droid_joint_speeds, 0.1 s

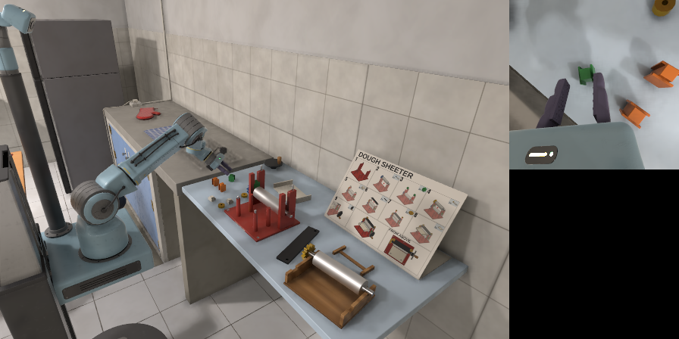R joints -10 65 42 83 -126 98 -77, 664 224 54, 54 -55 -64, -71 -70 0, 36. Torso joints 516. Base. Camera -29 -1004 752, 51 74 -44, 82 -57 1

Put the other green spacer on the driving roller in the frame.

[0.01, 0.10, -0.05, -0.09, -0.02, -0.09, 0.02, 0.50, 0.000, 0.000, 0.000, 0.00]
